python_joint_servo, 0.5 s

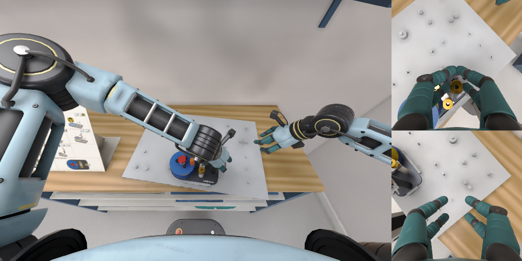R joints 90 90 -96 131 -93 59 -93, 417 -270 145, 31 30 -90, 68 -73 -1, 30, tips 19 -23 131, 19 23 131, -19 23 131, -19 -23 131. L joints 112 8 -114 120 -107 50 -21, 355 -92 128, 28 -32 -90, -77 -64 -1, 0, tips 18 6 131, 19 -7 130, -19 -20 131, -19 19 131. Torso joints 748. Base. Head 0 52. Camera 129 -2 582, 62 0 -78, 0 -100 0
right.servo_j([1.564, 1.574, -1.679, 2.279, -1.621, 1.036, -1.619])
right.gripper.move(0.030)
right.move_thumb(0.019, -0.023, 0.131)
right.move_index(0.019, 0.023, 0.131)
right.move_middle(-0.019, 0.023, 0.131)
right.move_ring(-0.019, -0.023, 0.131)
left.servo_j([1.951, 0.145, -1.998, 2.087, -1.875, 0.868, -0.359])
left.gripper.move(0.000)
left.move_thumb(0.018, 0.006, 0.131)
left.move_index(0.019, -0.007, 0.130)
left.move_middle(-0.019, -0.020, 0.131)
left.move_ring(-0.019, 0.019, 0.131)
torso.move(0.748)
base.move(0.000, 0.000, 0.000)
head.move(0.001, 0.899)

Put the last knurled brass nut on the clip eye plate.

right.servo_j([1.564, 1.575, -1.679, 2.279, -1.620, 1.036, -1.621])
right.move_thumb(0.019, -0.024, 0.132)
right.move_middle(-0.019, 0.024, 0.131)
left.servo_j([1.710, 0.263, -1.849, 1.813, -1.217, 0.946, -2.249])
left.move_thumb(0.018, 0.004, 0.130)
left.move_index(0.019, -0.003, 0.129)
left.move_middle(-0.019, -0.016, 0.130)
left.move_ring(-0.019, 0.015, 0.130)
